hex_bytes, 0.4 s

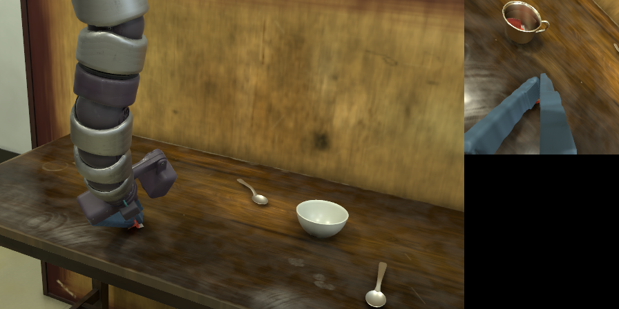R -170 574 1045, 5 70 72, 82 -44 36, 1. Camera 592, 2 37 93, 100 -6 0

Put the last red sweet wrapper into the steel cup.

8E18A26FC7F980E7DFFFA
